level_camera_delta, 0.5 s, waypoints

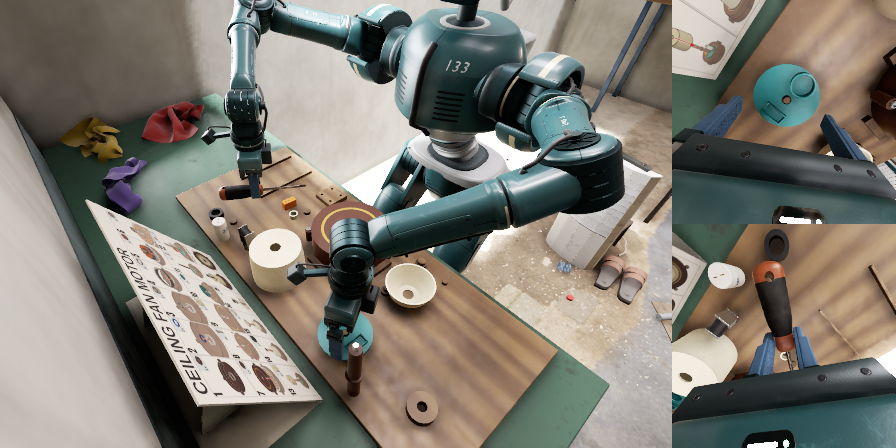R -196 561 679, -4 100 -1, -14 0 99, 26. L 15 596 342, -1 100 0, 34 1 94, 110. Base. Camera 1485, -1 71 71, 100 1 0

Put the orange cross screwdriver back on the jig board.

R429545561500587500487 L500500500500500500500 B500500500
